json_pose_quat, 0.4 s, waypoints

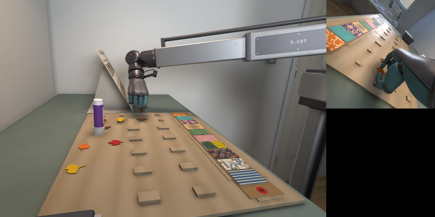R 682 -339 887, 0 4 -100, 12 99 4, 2, tips 18 31 104, 19 63 105, 7 34 78, -8 30 70, -17 31 62. Base. Camera 880 365 1100, -37 -89 -26, -93 36 5
{"arm": {"position": [0.682, -0.339, 0.887], "rotation": [0.002, -0.058, -0.998, -0.018], "gripper": 0.002, "thumb": [0.018, 0.031, 0.104], "index": [0.019, 0.063, 0.105], "middle": [0.007, 0.034, 0.078], "ring": [-0.008, 0.030, 0.070], "little": [-0.017, 0.031, 0.062]}, "base": [0.000, 0.000, 0.000]}

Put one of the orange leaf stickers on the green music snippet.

{"arm": {"position": [0.608, -0.216, 0.890], "rotation": [0.000, -0.067, -0.998, -0.010], "gripper": 0.000, "thumb": [0.018, 0.032, 0.104], "index": [0.019, 0.060, 0.103], "ring": [-0.008, 0.029, 0.068], "little": [-0.017, 0.031, 0.063]}}
